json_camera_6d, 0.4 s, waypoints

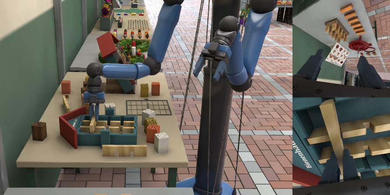R -245 97 1680, -2 99 12, 100 2 1, 13. L 218 -82 1301, -45 85 -27, 79 24 -56, 72. Base. Camera 797, 2 -93 -36
{"right": {"position": [-0.245, 0.097, 1.680], "rotation": [-0.012, -0.116, 0.993, 1.000, 0.023, 0.015], "gripper": 0.013}, "left": {"position": [0.218, -0.082, 1.301], "rotation": [0.414, 0.461, 0.785, 0.794, 0.239, -0.559], "gripper": 0.072}, "base": [0.000, 0.000, 0.000]}

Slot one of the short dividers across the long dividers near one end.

{"right": {"position": [-0.246, 0.128, 1.692], "rotation": [-0.013, -0.112, 0.994, 1.000, 0.024, 0.015], "gripper": 0.000}, "left": {"position": [0.217, -0.081, 1.302], "rotation": [0.415, 0.461, 0.785, 0.794, 0.238, -0.559], "gripper": 0.072}, "base": [0.000, 0.000, 0.000]}
